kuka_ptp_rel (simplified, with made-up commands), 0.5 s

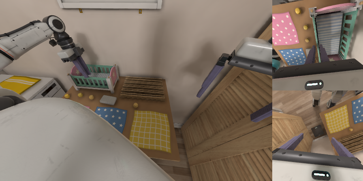R joints 113 21 -87 90 -68 101 -108, 431 -61 253, 0 0 -100, 0 100 0, 128. L joints 94 102 -81 92 99 -99 -66, 314 583 142, 10 -15 -98, 84 54 0, 20. Torso joints 394. Base. Head 38 45. Camera 134 50 477, 55 43 -71, 62 -79 0

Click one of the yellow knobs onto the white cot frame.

R: PTP_REL {A1 0.11, A2 -0.06, A3 0.07, A4 -0.18, A5 0.10, A6 0.15, A7 -0.07}
L: PTP_REL {A1 2.25, A2 3.95, A3 0.66, A4 2.92, A5 -0.17, A6 -0.04, A7 12.64}
L: GRIP(31.5)
SET_torso({t1 -1.4})
